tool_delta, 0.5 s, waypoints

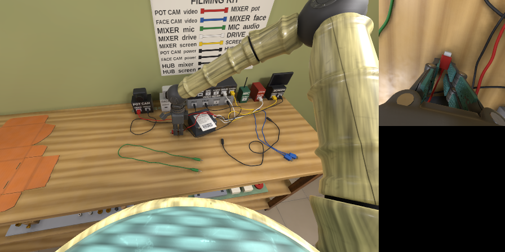R -59 622 526, -3 100 0, -5 0 100, 20. Base. Head 3 48. Camera 641, 0 75 67, 100 0 0

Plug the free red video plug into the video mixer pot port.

R480520387499500534491 B500500500
